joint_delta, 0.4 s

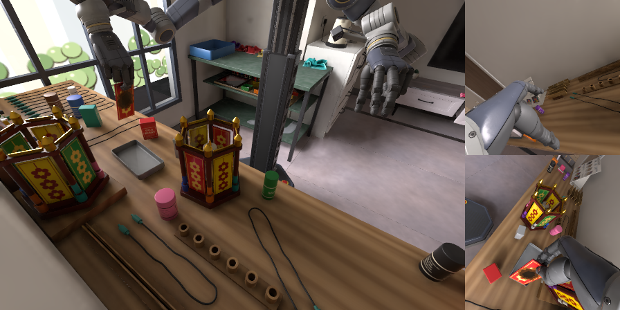R joints 31 66 -40 57 61 -102 -65, 575 -268 1042, -6 -25 -97, 24 94 -26, 0, tips 15 39 123, 24 50 125, 6 51 125, -10 43 56, -22 42 51. L joints 101 58 -91 127 25 -58 42, 454 374 1090, 41 11 -91, -87 -24 -42, 96, tips 15 13 123, 24 -102 126, 7 -106 125, -10 -40 66, -21 -39 60. Torso joints 666. Base. Camera 989 304 1307, -69 -34 -64, -47 88 4

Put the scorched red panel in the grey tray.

R510492501529501490512500t508549464i490468478m497471477r500500500l501499501 L521502496514506504496499t501500501i500496499m500500500r500500500l500500499 B537492501
